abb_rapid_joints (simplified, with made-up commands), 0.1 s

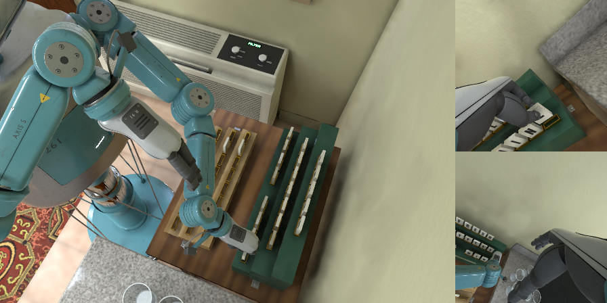R joints 116 -3 -60 70 65 -113 64, 466 38 636, 0 0 -100, 100 0 0, 96, tips 15 -12 123, 21 106 124, 4 106 125. L joints 63 8 -74 65 16 -76 79, 614 77 183, 11 4 -99, -94 -32 -11, 0, tips 15 -38 124, 16 -56 125, 7 -45 63. Torso joints 421. Base. Camera 699 -92 1148, -28 35 -89, 80 60 -2
T_ROB_R: MoveAbsJ [116.0,-2.7,-60.0,70.4,64.7,-112.7,64.2], v10, fine, tool0;
T_ROB_R: g_MoveTo 96.0;
T_ROB_R: Set_thumb [15.0,-12.0,123.1];
T_ROB_R: Set_index [21.2,105.6,124.3];
T_ROB_R: Set_middle [4.0,106.3,125.3];
T_ROB_L: MoveAbsJ [62.9,8.4,-74.0,65.1,15.8,-75.6,79.3], v10, fine, tool0;
T_ROB_L: g_MoveTo 0.0;
T_ROB_L: Set_thumb [15.1,-38.2,124.1];
T_ROB_L: Set_index [16.5,-56.1,125.3];
T_ROB_L: Set_middle [6.7,-44.6,63.0];
Set_torso [421.5];
Set_base [0.0,0.0,0.0];

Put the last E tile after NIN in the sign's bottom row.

T_ROB_L: MoveAbsJ [62.2,8.0,-75.7,62.9,15.1,-72.9,80.9], v150, fine, tool0;
T_ROB_L: Set_thumb [17.1,-48.2,121.1];
T_ROB_L: Set_index [17.8,-46.8,121.6];
T_ROB_L: Set_middle [6.7,-44.6,62.9];
Set_base [-0.1,-0.1,0.0];
